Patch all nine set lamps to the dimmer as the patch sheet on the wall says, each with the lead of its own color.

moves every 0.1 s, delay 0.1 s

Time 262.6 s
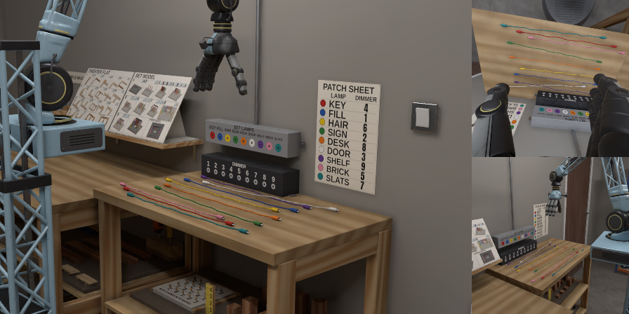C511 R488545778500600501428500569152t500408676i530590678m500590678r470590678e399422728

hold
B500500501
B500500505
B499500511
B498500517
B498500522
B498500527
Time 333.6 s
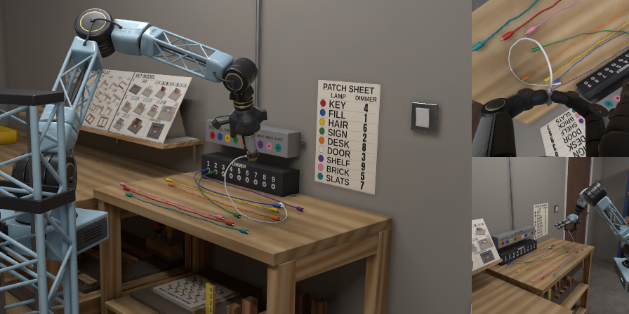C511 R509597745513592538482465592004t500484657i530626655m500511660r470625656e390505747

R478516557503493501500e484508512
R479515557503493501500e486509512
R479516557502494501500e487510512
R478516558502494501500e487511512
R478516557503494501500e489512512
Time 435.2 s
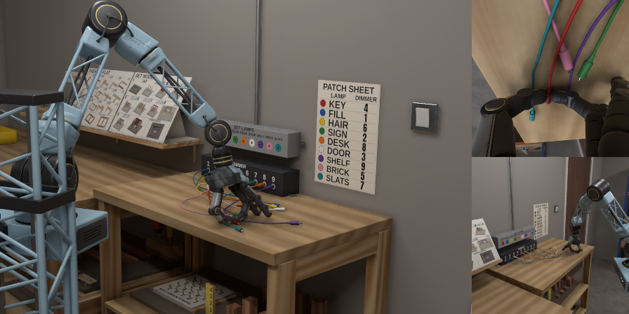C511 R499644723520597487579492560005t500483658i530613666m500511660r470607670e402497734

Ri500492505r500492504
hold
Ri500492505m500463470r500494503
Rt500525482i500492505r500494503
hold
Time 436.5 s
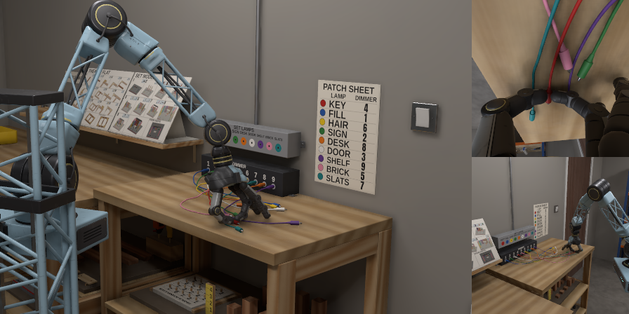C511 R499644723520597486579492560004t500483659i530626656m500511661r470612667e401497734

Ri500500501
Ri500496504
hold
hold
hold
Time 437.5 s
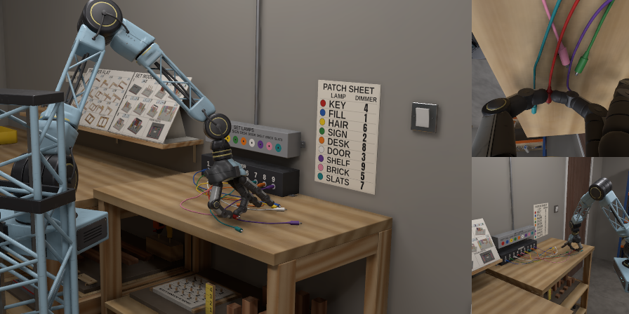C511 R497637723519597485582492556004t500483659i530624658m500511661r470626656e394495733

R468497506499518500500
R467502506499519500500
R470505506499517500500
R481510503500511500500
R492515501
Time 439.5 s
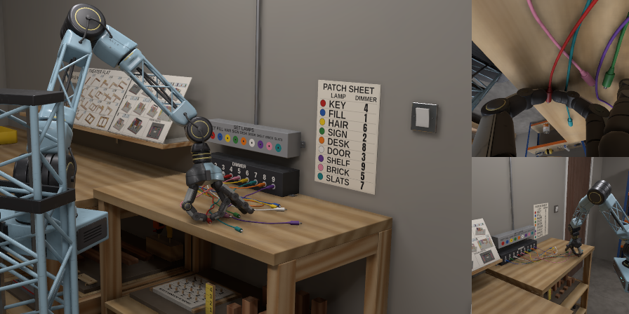C511 R480643727513597480596493526008t500481659i530624657m500513662r470626656e384500742

Rm500509499
Rt500497499
Rt500500499i500502498
Rt500501500
R500501500m500500499
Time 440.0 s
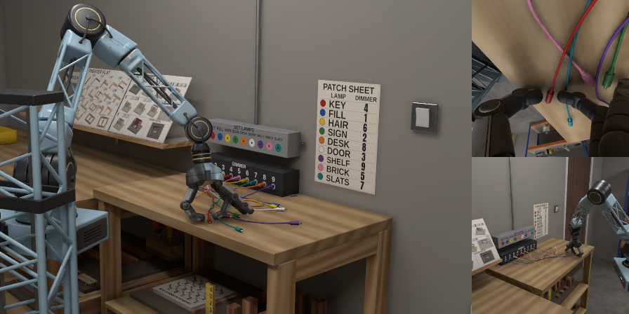C511 R480643727513597480596493526024t500475657i530622659m500522661r470625657e384500742

R500504500i500503497
R500505500
hold
Ri500504496
hold
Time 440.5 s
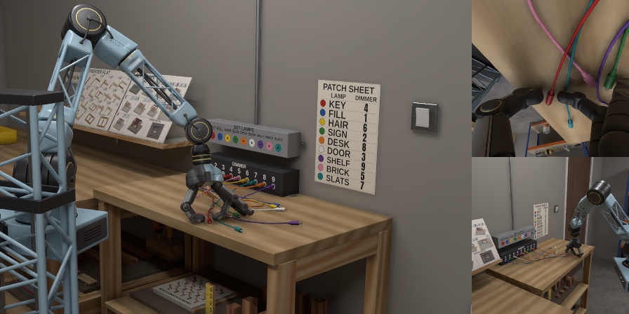C511 R479644727513597480596493526023t500476657i530622660m500522660r470625657e384500743

hold
R502501499
R503501497t500500502
hold
hold
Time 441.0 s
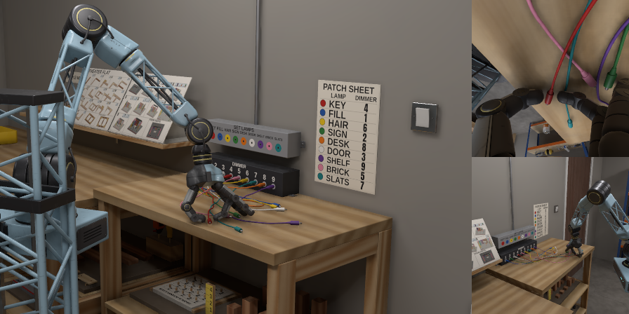C511 R480644726513597480596493526022t500477657i530622659m500522660r470625657e385500742

R501502499
hold
Rt500501501i500503498m500499500
Rt500504501m500496501
hold
Rm500495500
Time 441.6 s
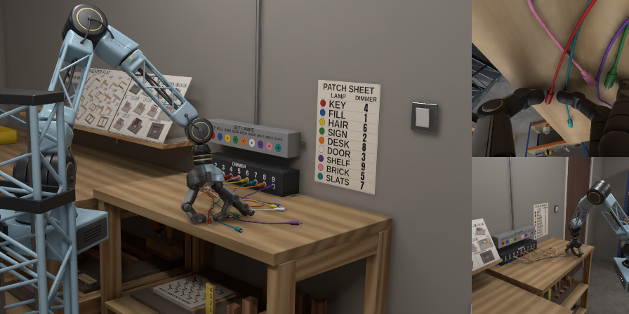C511 R480644726513597480596493527016t500479657i530624657m500519660r470625657e385500742

Rt500503501m500495500
Rm500495500
Rt500503500m500495500
Rt500503500m500495499
Rt500502498i500499501m500493496r500499501
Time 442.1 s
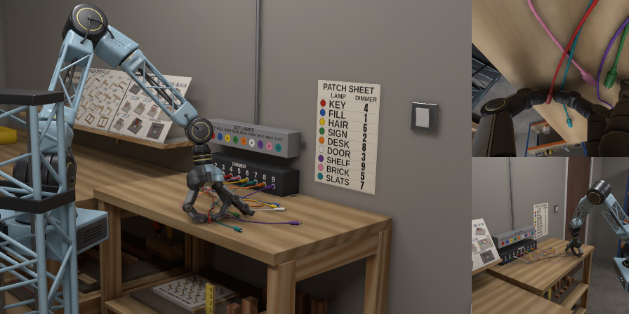C511 R480644726513597480596493527008t500482658i530624657m500514661r470625657e385500742

Rt500512493i500494505m500479487r500496504
Rt500520487i500493506m500468476r500493506
Rt500522485i500492506m500466473r500491508
Rt500523485i500492506r500490507
Ri500492506m500466473r500493505
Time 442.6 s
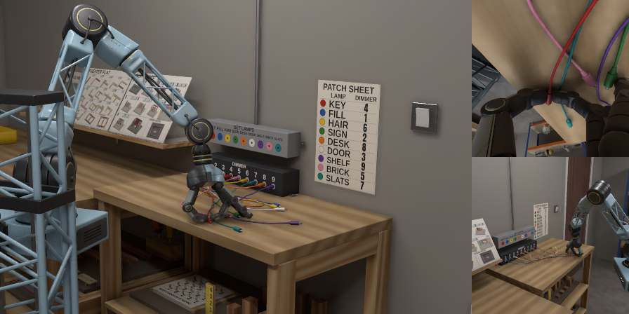C511 R480644726513597480596493526004t500483657i530617663m500511659r470614666e385500742

Rt500523485i500492505r500493505
Ri500492505m500465472r500492505
Rt500523484i500492505r500494504
hold
Ri500492505r500497502
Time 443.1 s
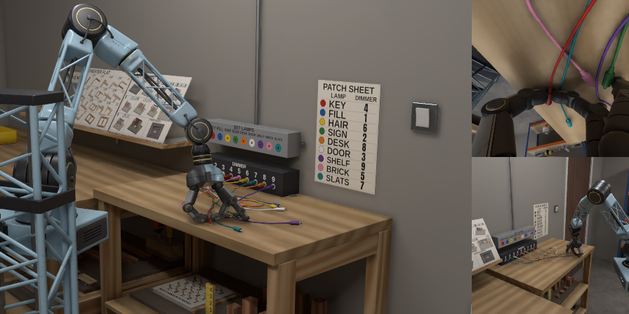C511 R480644726514597480596492526004t500484657i530614665m500511660r470605672e385500742

Rr500498501
hold
hold
Rt500524484i500492505r500499500
Ri500512490r500514490
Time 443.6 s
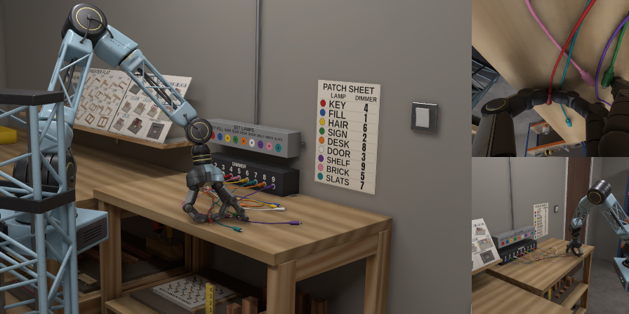C511 R480644726514597480596491526004t500484657i530612666m500511660r470602673e385500742

Ri500517486m500464471r500520486
Rt500523484r500520485
Ri500509492r500512490
Ri500501499
Ri500498502
Ri500497503
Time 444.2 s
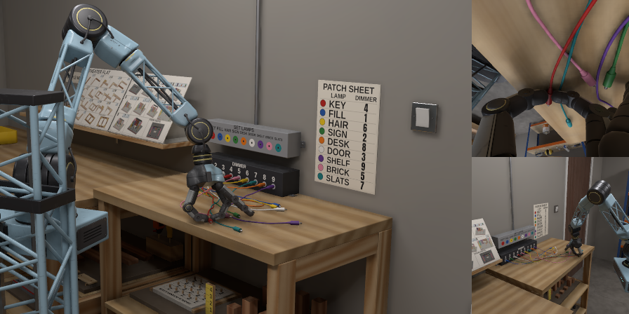C511 R480644726513597480596493526004t500484657i530628653m500512660r470623658e385500742

hold
hold
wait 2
Re503498497
Re507495492
Re508493489
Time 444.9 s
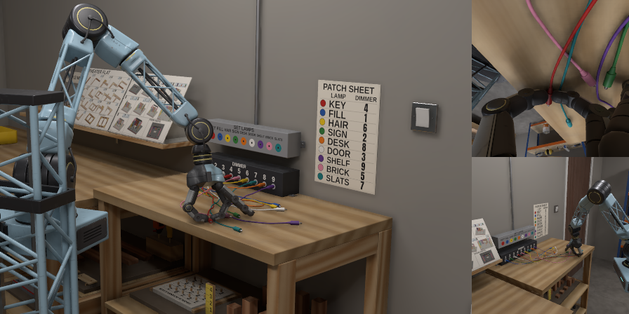C511 R480644726513597480596493526004t500484657i530626655m500512660r470623658e386499740

R500496499e504492489
R500486499e496491489
R500474500e488489486
R500462501e482486481
R499458509500497499500e480483475
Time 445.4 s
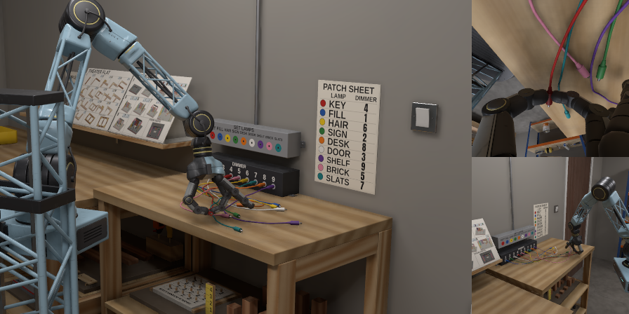C511 R480634726513597480596493527004t500484657i530626655m500511660r470624658e382493732

R497460521500492498500e485478465
R495467536501486497500e495477457
R494477549502481497500e502482462
R493484556502478496500e500490477
R492486558503478496500e501493483
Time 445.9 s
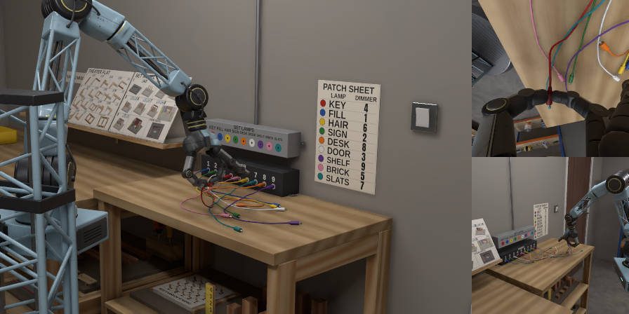C511 R478618747523596487584487552004t500484657i530626655m500511660r470624658e378483714

R491486558504478497500e503494487
R492486557505478497500e502497492
R492486558505477498500e501499497
R491486557505477498500
R492486556506478498500
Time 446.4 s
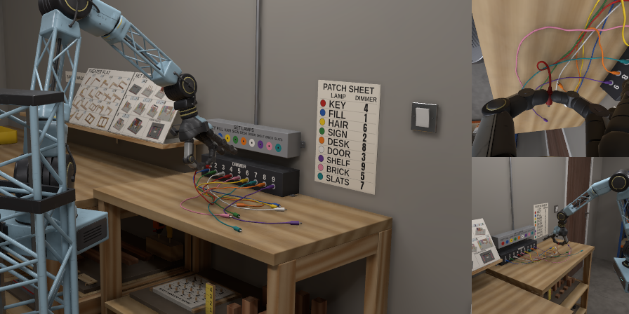C511 R474610779530595506555478581004t500485657i530626655m500511660r470624658e379483712

R492487556506478499500
R492486557506478500500
R493486557506477500500
R493487557507477500500
R493487557507478501500
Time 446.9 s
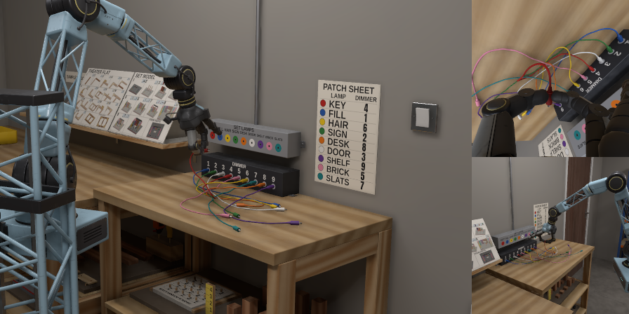C511 R470602810525593526517469593004t500485657i530626655m500511660r470624658e385485715

R493486556506478501500
R493486556506477501500
R494486557507477502500
R495487557507477503500e527517522
R494488557506477504500e528520526
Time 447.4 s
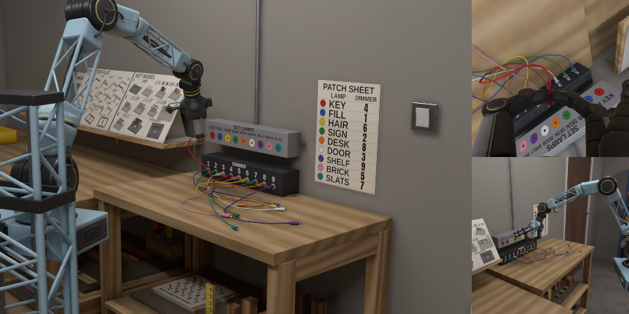C511 R467594842509590543478460589003t500485657i530626655m500511660r470624658e398491725

R494490556506478504500
R497497552506479503500
R498507546505480503500
R499515539505482504500
R503520533505485504500
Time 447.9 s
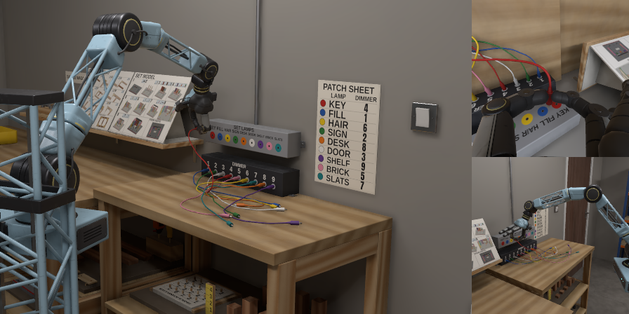C511 R464594869487586548449452571003t500485657i530626655m500511660r470624658e414507740

R507518524504490503500
R508511517502495502500
R507504509
R505501504
R502501501
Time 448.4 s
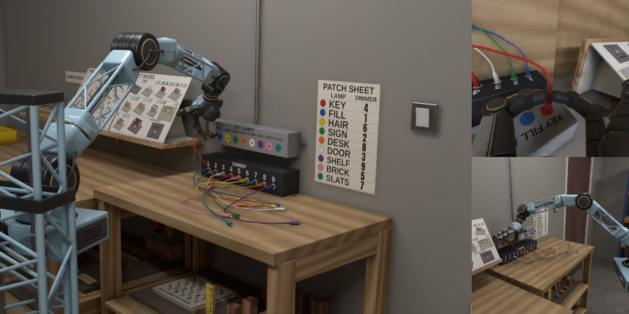C511 R467599877479585549444449565003t500484657i530626655m500511660r470624658e422517747

hold
hold
R504503504498498502500
R507507508496495505500
R509510510495495506500
R507507509496496505500
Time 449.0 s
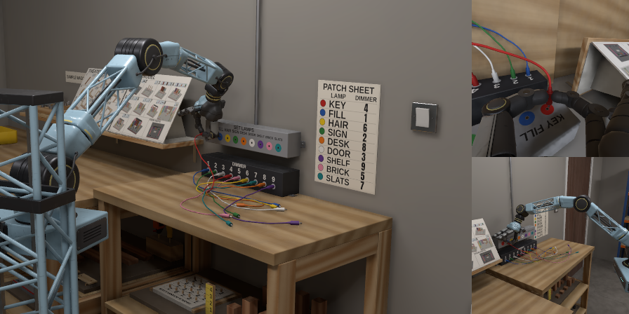C511 R469601879473585545443448564003t500484657i530626655m500511660r470624658e428527752

R506502507
R507502506
R507500504
R506499505500500500500
R506500505
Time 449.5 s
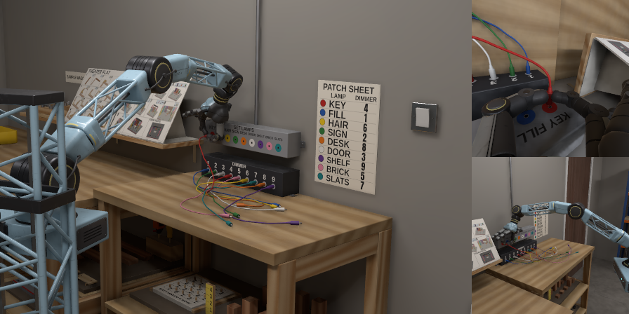C511 R472602882469585542443448564003t500485657i530626655m500511660r470624658e432536757

R508500506
R509500506
R510501507
hold
hold
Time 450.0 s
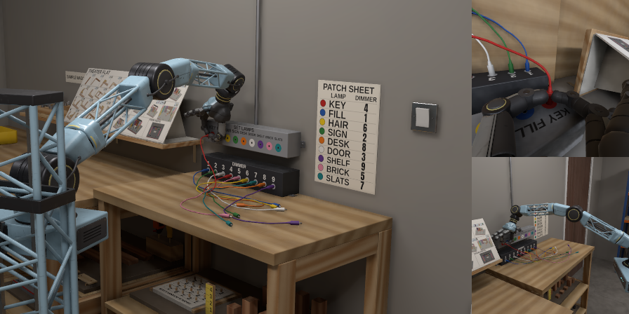C511 R474602884469586541443448564003t500484657i530626655m500511660r470624658e433541759

R507501504
R506501503
R505500502
hold
R505501502
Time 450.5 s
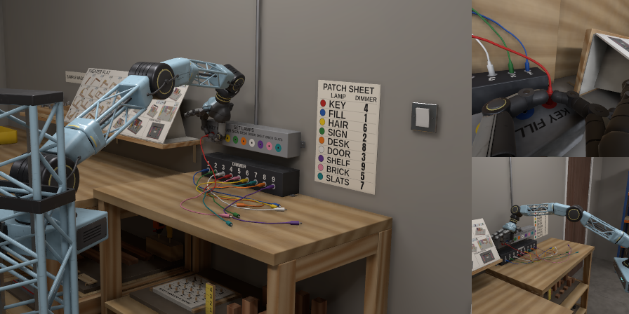C511 R474602884469585542443448564003t500485658i530626655m500511661r470624658e433540758

hold
R505500502
hold
R504501502t500518489m500471479r500502498
Rt500506496m500489494r500501499
Rt500499500m500499500r500501500
R504501502m500501500
R502502502t500499500r500501499
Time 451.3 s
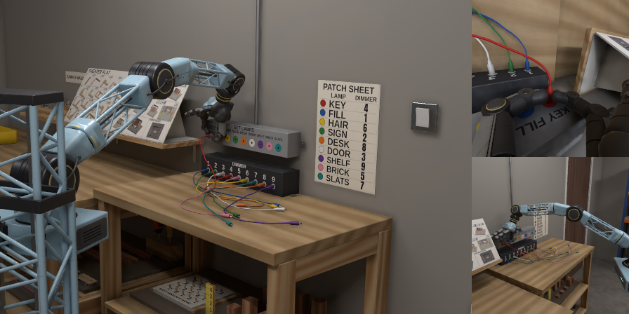C511 R475602884470585542443448564006t500484657i530626655m500513661r470623658e433540758

Rt500498500
Rt500496500m500502500
Rt500492500m500508499
Rt500492500i500499501m500511499r500502498
Rt500495500
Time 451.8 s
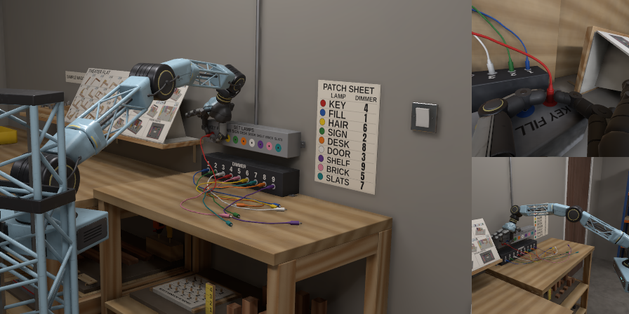C511 R475603885470585542443448564019t500477657i530626655m500520660r470622659e433540759

Rt500499500i500499501m500503500
Ri500499501m500499500r500503497
R499498498r500504496
R499490488
R498483478499502500500
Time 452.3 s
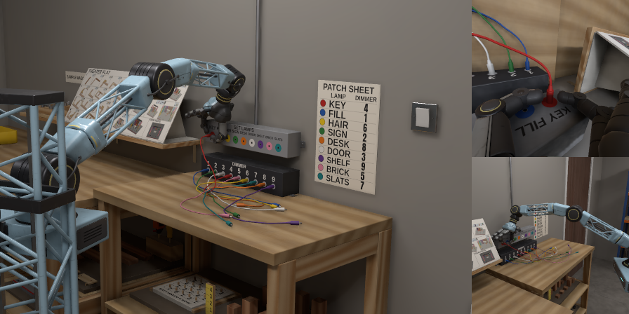C511 R474602884469585542443448564023t500476657i530625657m500522660r470622660e433540758

R499486470499506499500
R499496468498510498500
R500500466497511497500e477457475
R503502461497514497500e474459474
R505506455496518497500
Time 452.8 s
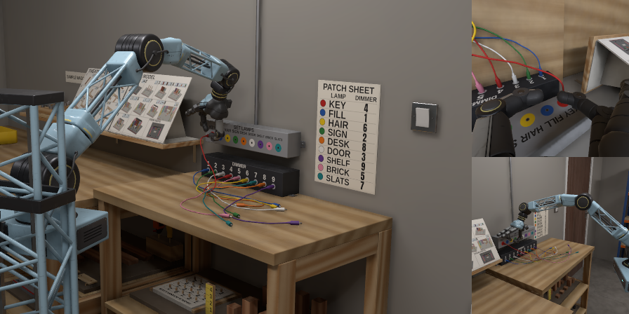C511 R474598867479587544452452573022t500476657i530625657m500522660r470622660e425518746

R508508448495521496500r500503497
R511509445494524496500
R515511443493527496500
R519512443492528496500
R522512445491528497500r500503497
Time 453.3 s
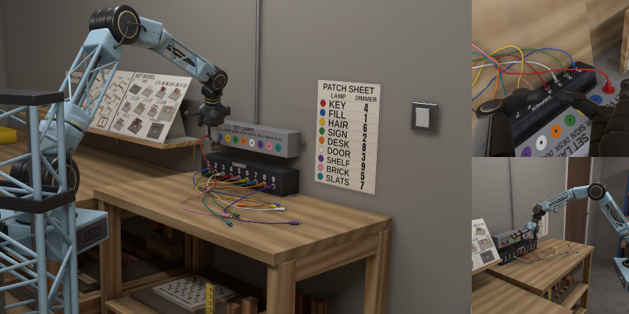C511 R481604835505592539492462592022t500476657i530625657m500522660r470621660e407496729

R526512447491529498500
R530513448491529499500
R531512449490529499500r500503497e486504512
R533512450490529500500e490508518
R535513453491530501500r500503497
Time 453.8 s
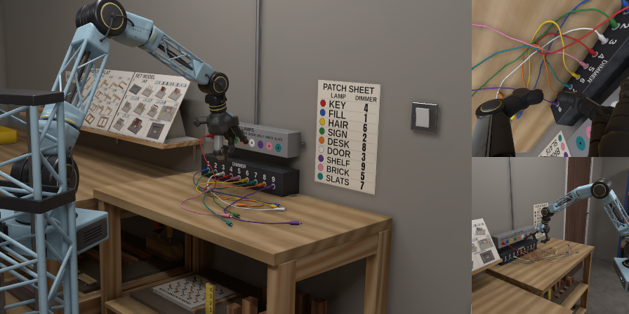C511 R495610808520596519537474589022t500476657i530625657m500522660r470619662e400494729

R539514453491530502500r500503497
R541513455491530503500r500506494
R543513458491530504500
R545514460492530504500
R546516465494528504500
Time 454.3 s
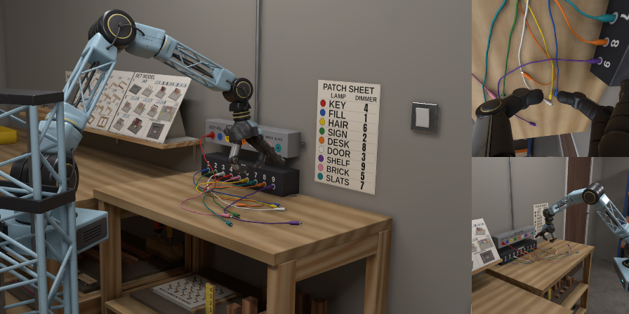C511 R518618780515598492585491553022t500476657i530625657m500522660r470619662e410507742

R542522476496522504500
R535527488497515503500
R524528499498508502500e525532516
R513523504
R505512503
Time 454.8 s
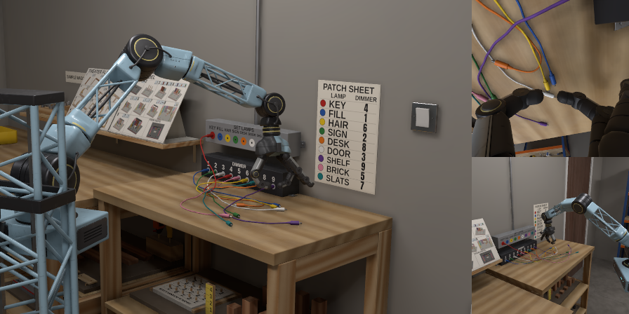C511 R534631774506599484595499530022t500476657i530625657m500522660r470619662e426524751

R501503501
hold
hold
R500510500
R500519500
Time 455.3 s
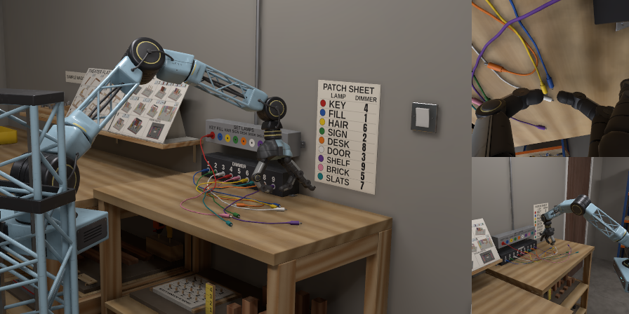C511 R534633774507599484595498530022t500476657i530625657m500522660r470619662e427525751

R500522500499500501500
R500517500
R500513500500499500500
R502510502501498499500
R506505505501495499500
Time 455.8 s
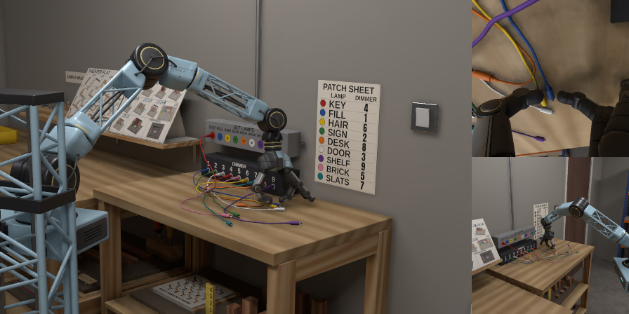C511 R535642774507598484595499532022t500476657i530625657m500522660r470619662e429529753

R509501509500491499500
R510501510500489499500t500500501
R510501510500488499500
R510500510500487499500
R510500510500487498500
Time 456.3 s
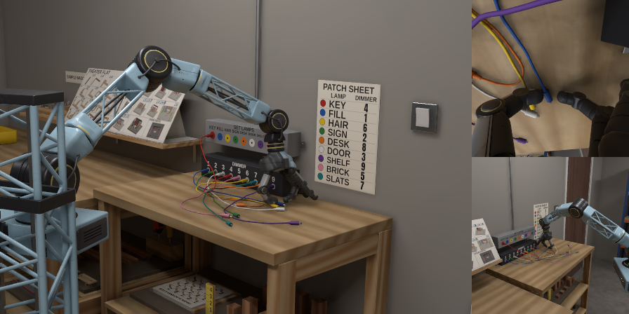C511 R540643779511598485586497550022t500476658i530625657m500522660r470619662e432531752

R510500510501488498500
R508501509501490498500
R504504505500494497500
R499506502500497496500
R498504500501498497500
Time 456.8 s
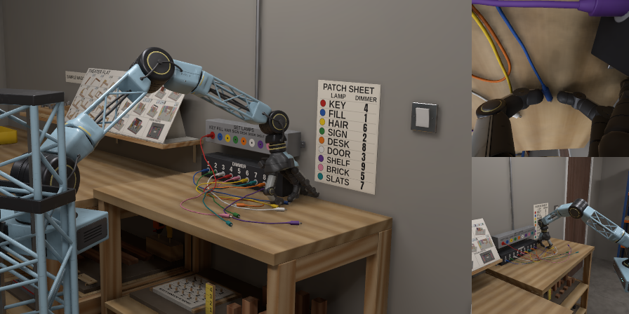C511 R543644783518598488577493563022t500477657i530625657m500522660r470619662e432531753

R499503500
hold
Rt500498501
hold
R499503500
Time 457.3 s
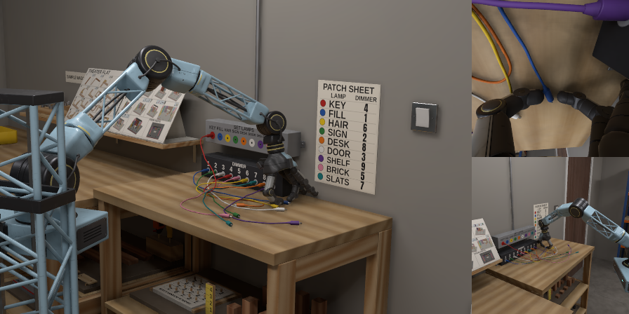C511 R543644783519597489577492564022t500477657i530625657m500522660r470619662e432530752

R497503500t500498502
R494503500
hold
Rt500497503
hold
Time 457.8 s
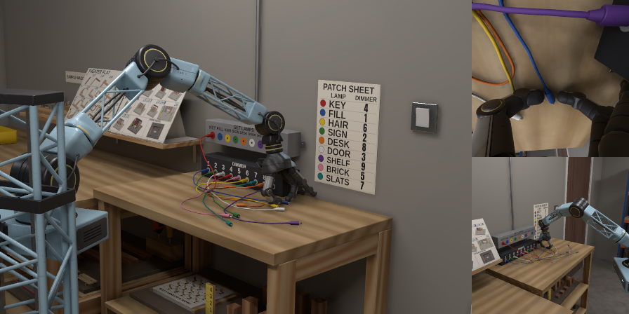C511 R542644783519597489577492564021t500478657i530625657m500522660r470619662e431529752

Rt500496503
Rt500499502m500499500
Rt500503501m500496500
Rm500496500
Rt500503501m500496500
R500503500t500503501m500496500
Rm500496500
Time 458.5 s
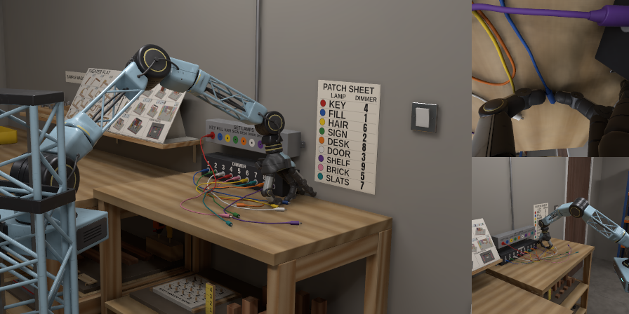C511 R542644783519597489577492564013t500481657i530625657m500517660r470619662e431529752

Rt500502501m500496500
Rt500498501m500499500
Rt500506497i500496503m500487493r500504497
Rt500515491i500493506m500475482r500501500
Rt500521487i500492506m500468475r500496503
